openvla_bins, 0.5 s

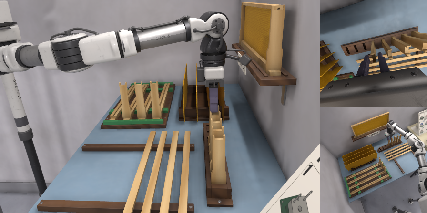R 153 -2 772, 8 93 36, -13 37 -92, 25. Base. Camera 458, -7 -93 -36

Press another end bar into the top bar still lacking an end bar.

132 173 145 128 126 128 59 128 128 128
